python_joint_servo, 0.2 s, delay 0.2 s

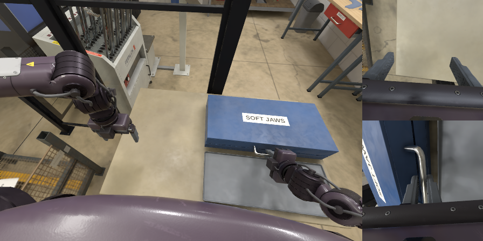R joints 71 93 -128 131 14 -37 -11, 399 -322 60, 71 0 -71, -71 0 -71, 14. L joints 125 64 -130 133 -74 6 -21, 351 253 167, 0 0 -100, 7 -100 0, 100. Torso joints 770. Base. Head 7 56. Camera 125 8 649, 56 7 -83, 12 -99 0
right.servo_j([1.247, 1.626, -2.229, 2.282, 0.247, -0.650, -0.189])
right.gripper.move(0.014)
left.servo_j([2.188, 1.110, -2.267, 2.318, -1.298, 0.099, -0.375])
left.gripper.move(0.100)
torso.move(0.770)
base.move(0.000, 0.000, 0.000)
head.move(0.121, 0.969)

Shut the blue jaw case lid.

right.servo_j([1.234, 1.604, -2.239, 2.264, 0.278, -0.648, -0.194])
right.gripper.move(0.013)
